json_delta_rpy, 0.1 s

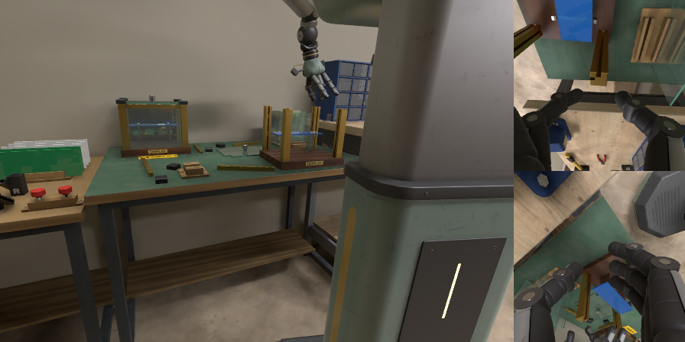R 505 -291 1037, 4 12 -99, -96 29 0, 31, tips 0 -29 145, 23 19 147, 0 19 147, -23 19 147. L 630 -101 1021, 2 -27 -96, 98 21 -3, 36, tips 0 28 145, 23 -101 130, 0 -26 146, -23 -100 132. Base. Camera -405 290 1027, 95 -14 -29, -14 -99 3

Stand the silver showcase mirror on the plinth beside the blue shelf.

{"right": {"position": {"x": -0.1, "y": -0.4, "z": -0.1}, "grip": 0.18, "thumb": {"thumb_x": 0.0, "thumb_y": -6.6, "thumb_z": -1.0}}, "left": {"index": {"index_x": 0.0, "index_y": 0.8, "index_z": 0.9}}}
